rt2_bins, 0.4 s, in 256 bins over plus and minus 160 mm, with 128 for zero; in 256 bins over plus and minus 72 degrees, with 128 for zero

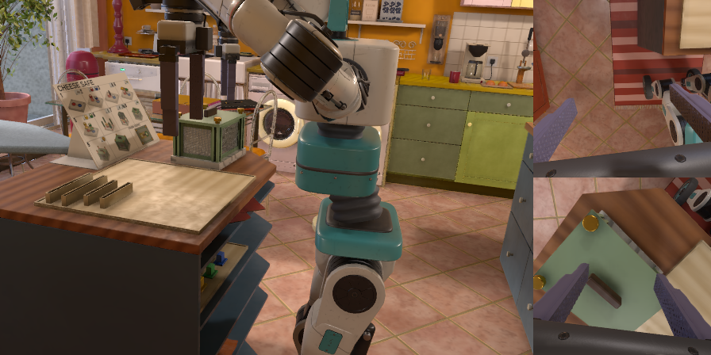R 424 -418 1091, -1 0 -100, -43 90 0, 90. L 310 370 1170, 0 0 -100, 0 -100 0, 128. Base. Camera 38 1182 1356, 14 -94 -32, -98 -16 5

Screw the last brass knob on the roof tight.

1 128 128 128 128 128 128 75 128 128 128 128 128 128 0 128 128 128
